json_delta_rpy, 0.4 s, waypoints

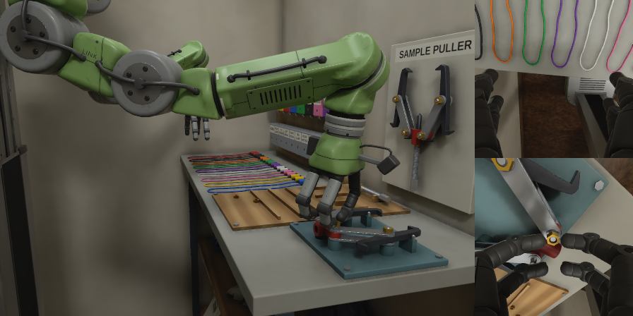R 466 -331 45, -8 13 -99, -86 -52 0, 15, tips 18 -16 130, 18 15 130, -18 15 130, -18 -15 130. L 393 355 119, 0 0 -100, 0 -100 0, 126, tips 18 74 147, 18 -74 147, -18 -74 147, -18 74 147. Base. Camera 153 -828 259, 30 94 -18, 95 -31 -1

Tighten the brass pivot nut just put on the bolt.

{"right": {"position": {"x": -8.2, "y": -14.1, "z": -0.2}, "rotation": {"roll": 0.0, "pitch": -0.1, "yaw": 56.6}, "thumb": {"thumb_x": 0.0, "thumb_y": 0.5, "thumb_z": 0.0}, "index": {"index_x": 0.0, "index_y": -0.2, "index_z": 0.0}, "middle": {"middle_x": 0.0, "middle_y": 0.2, "middle_z": 0.1}, "ring": {"ring_x": 0.0, "ring_y": 0.1, "ring_z": 0.1}}, "left": {"position": {"x": -0.1, "y": 0.5, "z": -0.1}}, "base": {"forward": 0.0, "left": 0.1, "turn_left": 0.0}}
